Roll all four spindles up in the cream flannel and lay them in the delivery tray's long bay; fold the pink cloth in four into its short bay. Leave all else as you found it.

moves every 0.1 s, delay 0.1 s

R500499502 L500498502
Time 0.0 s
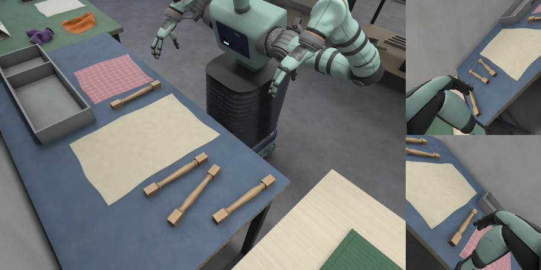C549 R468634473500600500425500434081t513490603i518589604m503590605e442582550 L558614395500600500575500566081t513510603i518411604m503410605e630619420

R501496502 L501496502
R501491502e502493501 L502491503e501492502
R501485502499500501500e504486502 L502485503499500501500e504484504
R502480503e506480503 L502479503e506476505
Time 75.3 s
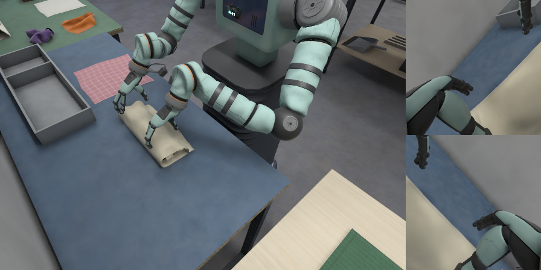C549 R442650414500600500422500437081t513489603i518587605m503590605e464639496 L471649379500600500577500563081t512511603i518411604m503410605e557625369

hold
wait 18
R500505500 L500505500
R500512500 L500512500
R500519500 L500519501
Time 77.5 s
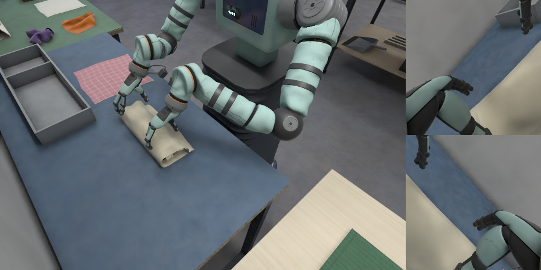C549 R442652414500600500422500437081t513489603i518588605m503590605e464639497 L470652379500600500577500563081t512511603i518411604m503410605e557626370

R500523500 L500523500
R500523501 L501524500
R501522501e497500508 L501522501
R501518501 L501517501
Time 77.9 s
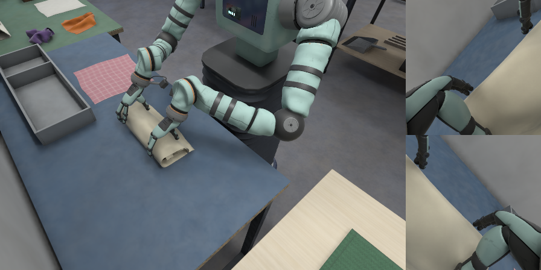C549 R442663414500600500422500437081t513489603i518588605m503590605e464640501 L470663379500600500577500563081t512511603i518411604m503410605e559629372

R501513501 L501513501
R501506501 L500507500
Le499497497
R500499500
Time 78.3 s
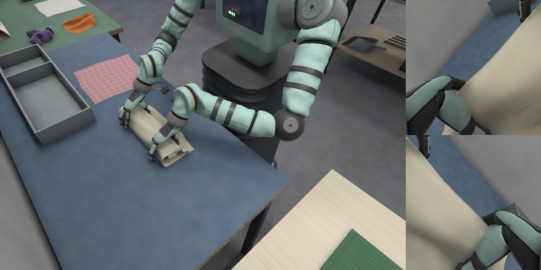C549 R442667414500600500422500437081t513489603i518588605m503590605e464640502 L470667379500600500577500563081t512511603i518411604m503410605e560629372

Rt500508502i500497501m500497500 Lt500492502i500507502m500503500
Rt500514502i500491501m500491500 L501498501t500486502i500513502m500509500
Rt500516501i500488500m500488500 Lt500483501i500515501m500512500
Rt500512500m500488500 Lt500487500i500511500m500511500
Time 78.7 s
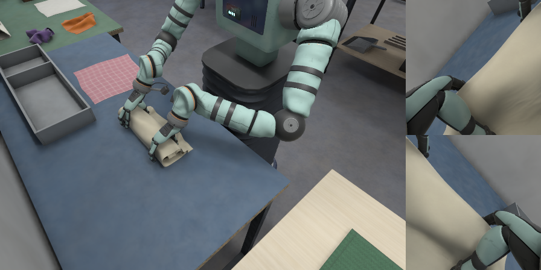C549 R442667414500600500422500437068t513500605i518579607m503582605e464640502 L470667379500600500577500563067t513500605i518422606m503418605e560629371

Rt500510499m500488500 Lt500490500i500509500m500512500
Rt500512500i500495499m500488500 Lt500488500i500511500m500512500
Rt500508500i500489500m500488500 Lt500488500i500511500m500512500
Rt500506500i500487500m500489500 Lt500495500i500510500m500511500
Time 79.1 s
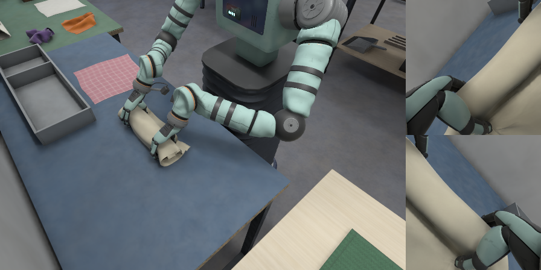C549 R442667414500600500422500437049t513510605i518571605m503571606e464640502 L470667379500600500577500564048t513491605i518431606m503430606e560629371

Rt500504500i500499500m500499500 Li500501499m500501499
Rt500514499i500496500m500497499 Lt501486499i500506499m500503499
Rt501523497i500491499m500495498 Lt501477497i500510498m500505498
Rt501524496i500488499m500493498 Lt501476496i500513498
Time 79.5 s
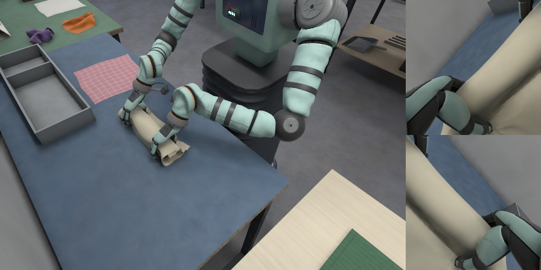C549 R442667414500600500422500437047t513510605i518569606m503570606e464640502 L470667379500600500577500563047t513491605i518431605m503431605e560629371

R501497501 L501497500
R501490501 L501491500m500508498
R500483501i499487498m500492498 L500483501
R499477500 L499476500
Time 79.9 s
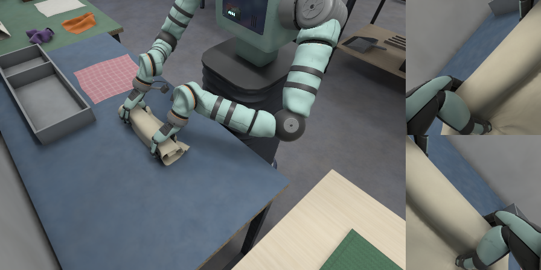C549 R442664414500600500422500437047t512511605i518569606m503570605e464640501 L470664379500600500577500563047t513490605i518431605m503431605e559628371

R498471498 L498471498
R494464494t502523495 L493464495
R488458490m501491499e489486478 L488459491
R484455488e486481474 L484455488
